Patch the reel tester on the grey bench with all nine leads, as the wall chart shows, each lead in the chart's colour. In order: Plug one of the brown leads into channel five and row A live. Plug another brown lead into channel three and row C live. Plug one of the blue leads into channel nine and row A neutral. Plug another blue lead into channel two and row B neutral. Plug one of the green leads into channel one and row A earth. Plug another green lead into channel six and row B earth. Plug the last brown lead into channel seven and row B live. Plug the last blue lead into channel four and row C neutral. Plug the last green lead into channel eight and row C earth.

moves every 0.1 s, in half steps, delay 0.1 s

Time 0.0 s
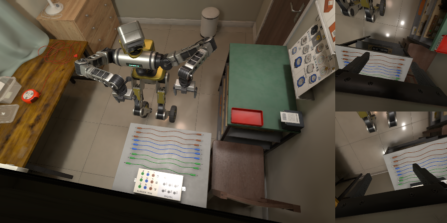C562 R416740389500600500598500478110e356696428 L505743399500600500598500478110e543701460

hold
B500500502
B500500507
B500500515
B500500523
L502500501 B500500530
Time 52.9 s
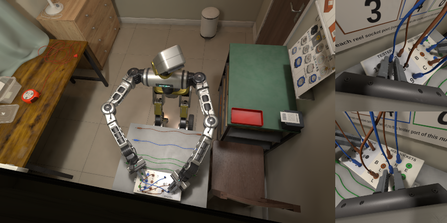C562 R435796287540566436416499446015e378743385 L478796268440565453439501580015e548750357

R449462554524480534500 L561462542510522459500
R449486544532474543500 L557488537514526448500
R451500536533474545500 L553502531515526444500
R455504531532474547500 L547504529513528443500
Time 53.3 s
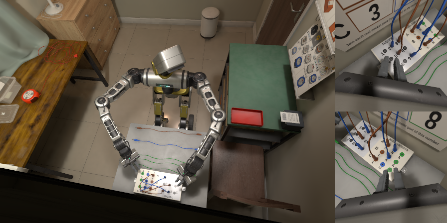C562 R424789297528585455426489434015e378735386 L491788277457584467454511588015e549739358

R456508529532474547500 L545508528513528443500
R457510527532474547511 L544510526515526444511
R459512528532474547500 L542512525515526444500
R459514528532474547500 L542516525515528444500
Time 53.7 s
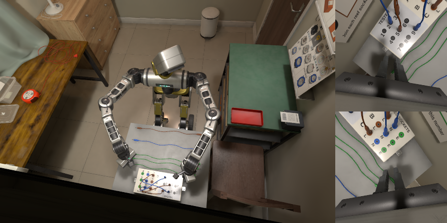C562 R415791303503598479445484418026e388732381 L501790283489598481478516596026e539735357

R459518526532474547500 L542518525513528445500
R459526526532474547500 L540526525513526445500
R462536525532474547500 L538536524513526443500
R467544520530478542500 L531544519513524450500
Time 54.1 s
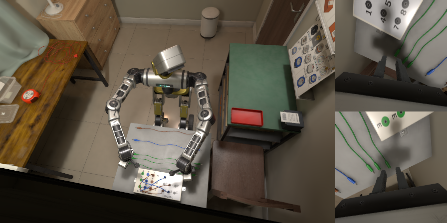C562 R406795309471596500467490406026e400734376 L510795288526596489503511599026e530736356

R478546514524482536500 L523546514510520459500
R489544507517486525500 L514544509508514471500
R497536503509490516500 L505536504505508480500
R497524501506496508500 L502524501501504490500
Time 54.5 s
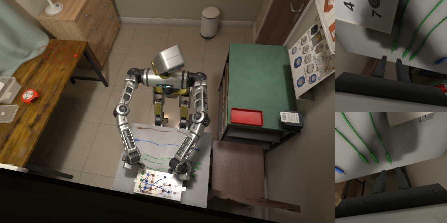C562 R402805312450586510480499402026e409742374 L514804290550586490518501598026e523742355

L500512500
R502504501500500500500
hold
R500500500
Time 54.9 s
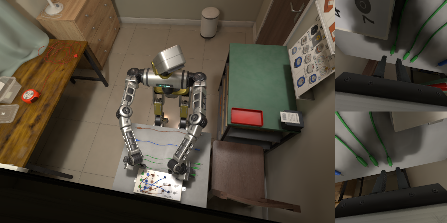C562 R402807312448585510481500402026e410743373 L514806290552585490519500598026e522743355

hold
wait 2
L500502500
hold
hold
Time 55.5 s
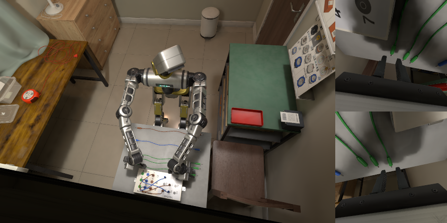C562 R402807312448585510481500402026e410743373 L514807290552585490519500598026e523743355

hold
R501514498 L500514500
R501530498 L499530502
R500536500 L499536502
R498532499 L500532500
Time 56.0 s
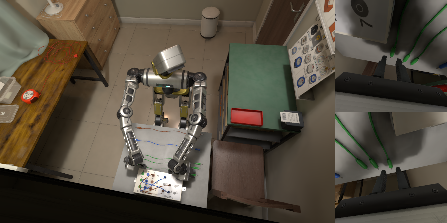C562 R402811312448585510481500402026e411746373 L514811291552585490519500598026e522746355

R500524500 L500522500
R500516500500500500474 L500516500500500500474
R500506500
L500502500
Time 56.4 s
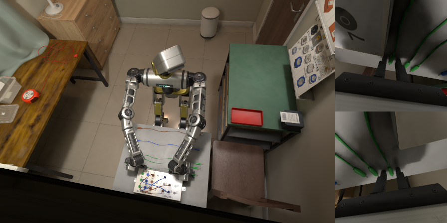C562 R402815312448585510481500402011e412749373 L514815291552585490519500598011e521748356

hold
R500498500 L500498500
R500476500496502494500 L500478500500498506500
R500448500492506487500 L501452498497494516500e529452495
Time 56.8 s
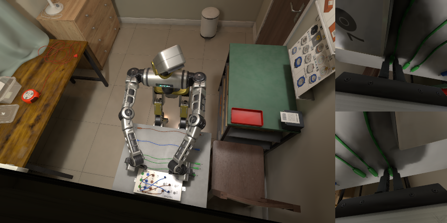C562 R402815312448585510481500402010e410747373 L514814291552585490519500598010e522747355

R498424499482514473500e430422518 L501428498491486531500e563432501
R500418500473520461500 L500422500488478547500
R503422499468522453500 L498424499487476557500
R506430496468522451500 L497432497486476559500
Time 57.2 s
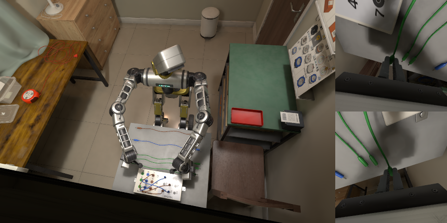C562 R402797311473596498467489406010e393732379 L514798290525596488503512599011e539734357

R505436491468524453500 L494438494487476557500
R509440486468524453500 L492442493489476557500
R513446481468522453500 L489446490487476557500
R517452474468522453500 L486450485487476557500
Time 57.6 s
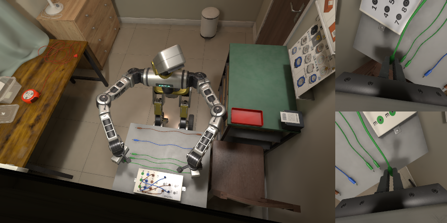C562 R404786309501598479449483415010e377728389 L512787289491598481483517597011e557731362

R525464464468522453500 L477460475487476557500
R529478459468522451500 L471472469487478555500
R530492457468522451500 L467488467487478555500
R528500457468522453500 L465500467485478554500
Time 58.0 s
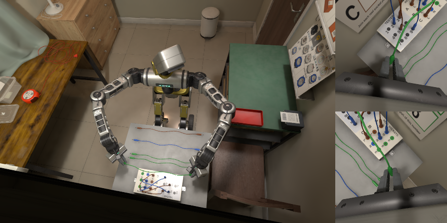C562 R409779302528585455431486429010e368733395 L507779284458585468460514590011e566736365

R535512449466524452500 L457514460485476554500
R543524437467522455500 L447528452486478552500
R548546423476516464500 L434548445490482541500
R552562417484510478500 L429562443493488527500
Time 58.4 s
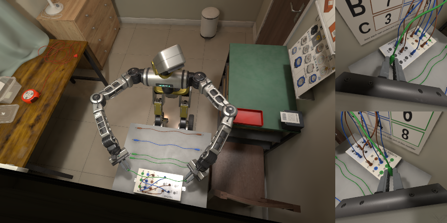C562 R417782290543560433417497444010e369744393 L497783275436560452442503581011e565748364

R547566425491506490500 L433562449495494513500
R537554441 L447552458
R527538459 L463536472
R520528473 L474524483
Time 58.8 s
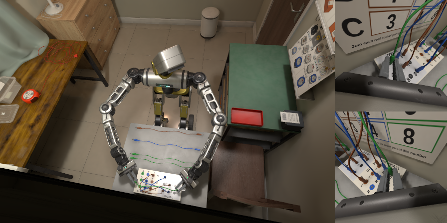C562 R426794276545553428415500447010e383755383 L485794265433553448438500579011e550757359

R511514487 L486512491
R503504497
hold
hold
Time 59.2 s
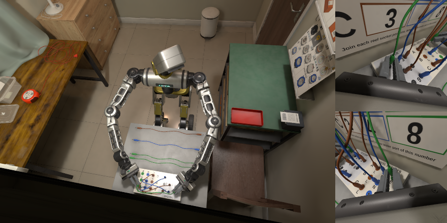C562 R428797273545553428415500447010e385757382 L482797263433553448438500579011e546758358

hold
hold
hold
hold
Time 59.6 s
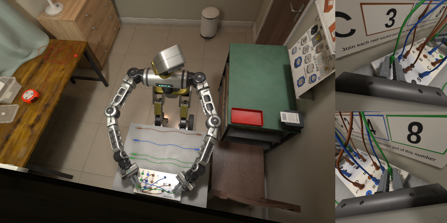C562 R428797273545553428415500447010e385757382 L482797263433553448438500579011e546758358

hold
R501506498 L499506502
R499514497501500498500 L499512502
R501518498 L500518500
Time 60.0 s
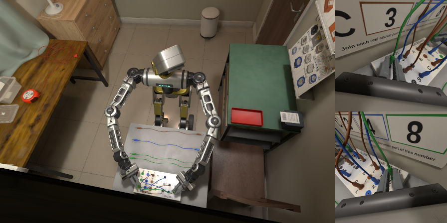C562 R428798273545553428415500447010e386758382 L482798263433553448438500579011e546759358

R501518498 L500518500
R501520498 L500522500
R500526500 L500526500
R500538500 L500538500
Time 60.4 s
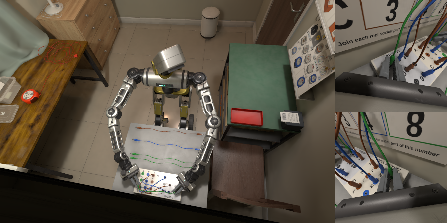C562 R428801273545552428415500447010e387760382 L482801263433552447438500579011e545761358

R500542500 L500542500
R500538500 L499538502
R500534500 L500534500
R500514500 L499514502
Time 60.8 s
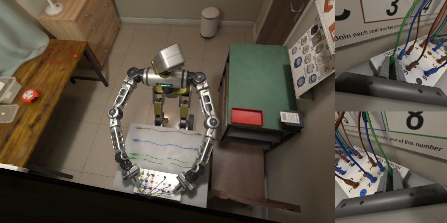C562 R428803273546550427415500447010e388763382 L482803263432551446438501579011e544763359

R500502500 L500502500
R500498500 L500498500
hold
hold
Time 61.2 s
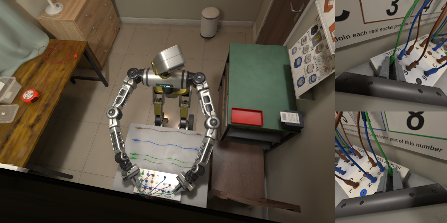C562 R428803273545553428415500447010e388761382 L482803263433553448438500579011e545762358

hold
hold
R499498502 L501498503
R499496502
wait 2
R499496502500500500510 L501498503500500500510
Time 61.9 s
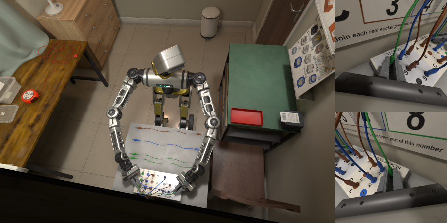C562 R428803273545553428415500447010e387761382 L482803263433553448438500579011e545762358

R499496502500500500504 L501498503500500500504
hold
hold
R495494507 L505492504
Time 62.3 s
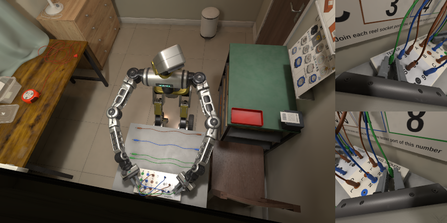C562 R428802273545553428415500447014e387761382 L482803263433553448438500579015e545762359

R490478518 L515476512
R479454535502498505500 L532454524502502494500e559456512
R469434553507496511500e433424534 L550432539505506487500e574432517
R465436564516490522500e445414532 L559436550507512473500
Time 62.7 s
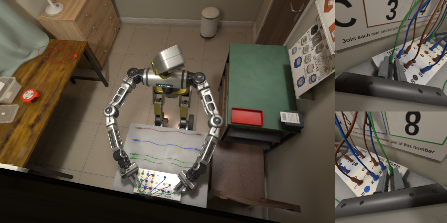C562 R425796278544555429416499446014e377752386 L487796267434555449439501579015e556754360

R468460567525484536500e471424522 L554460553511516457500
R472486562533480545500e498436506 L547486548515520446500
R477500555534478548500e517446493 L544500545516522442500
R482504553534478550500 L538504543516522442500
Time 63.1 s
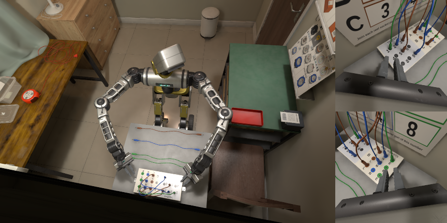C562 R418789291534577445424488436014e375737388 L498789277450577461451512586015e560740362

R485504550535478550500 L535506540516522442500
R486506548535478550505 L534508537516522442506
R484508545534478550500 L534508537514520441500
R484510545534480550500 L534508537514520441500
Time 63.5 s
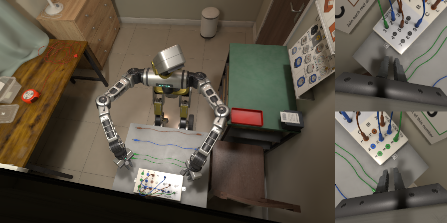C562 R414790302509595470441481421019e383730384 L506790286481595475472519594021e553732360

R486510548534480550500 L534510537516522442500
R486512546534480550500 L532514536516522442500
R484518545534480550500 L532516536514520441500
R484526545534480550500 L532524536513520443500
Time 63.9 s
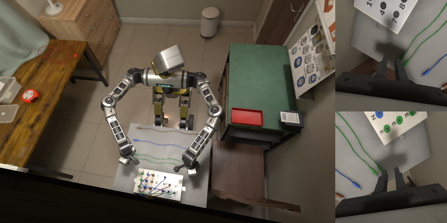C562 R411792312477597492460484410019e395728379 L513792293520597485495516599021e544729359

R485536543534478548500 L532536535515520444500
R488542534531480545500 L526544528514518448500
R492546523525486536500 L517546519511516457500
R497544514518490527500 L509542511509512469500e467534493
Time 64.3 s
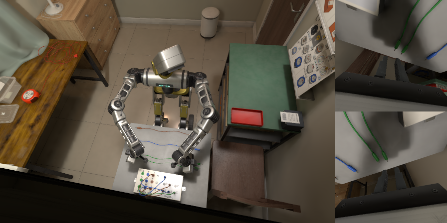C562 R408800320446584508478495403019e406733375 L519800300554584489513505599021e534732357

R500536506511492517500 L504536506505506480500e479534495
R499524502506496508500 L501526503501502490500
hold
hold
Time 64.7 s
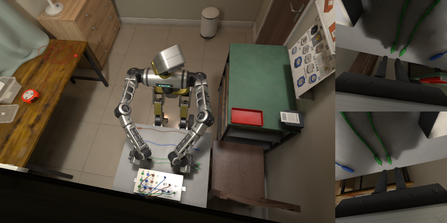C562 R407806321436576512483500402019e410738374 L520807301564576489517500599021e531737356

hold
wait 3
R500502500
hold
hold
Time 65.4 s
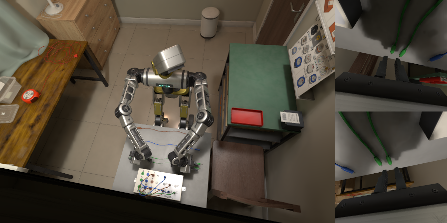C562 R408807321437577511483500402019e410738374 L520807301564576489517500599021e531737356

hold
R502516501 L500516500
R502530501 L498530499
R500536500 L497536501
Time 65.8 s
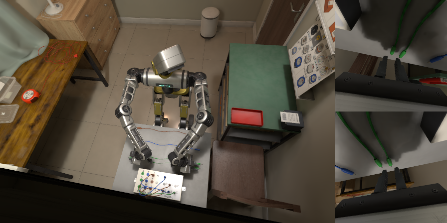C562 R408810321437577511483500402019e411740373 L520810301564576489517500599021e530739355

R500530500e501526498 L500530500
R500524500e499526497 L500522500
R500516500498500499481 L500516500500500500479
hold
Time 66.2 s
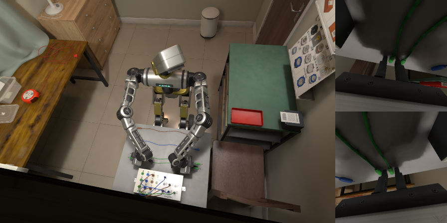C562 R408815321437577511483500402015e411745373 L520814301564576489517500599016e529742355

R500504500500500500500
hold
R500500500 L500500500501500503500
R500480500498502495500 L501478498500498506500
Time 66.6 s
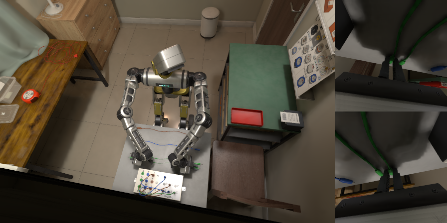C562 R408815321437576511483500402011e411745373 L520814301563577489517500599011e529742355

R498456499493506489500 L501448498497496514500
R498430499483514475500 L500418500492488529500
R500420500474520459500 L497406501489480545500
R501422498468522453500 L492410497488476553500
